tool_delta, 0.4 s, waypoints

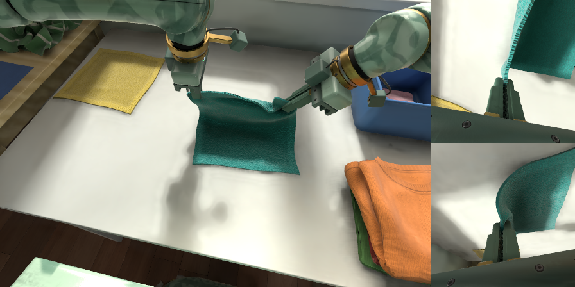R 164 348 326, -49 85 19, -16 13 -98, 3. L -43 339 357, 2 98 19, -15 19 -97, 3. Base. Head 12 57. Camera 449, 0 84 54, 100 0 0

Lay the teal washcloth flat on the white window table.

R523562506521523479501 L519588513541496491502 B500500500
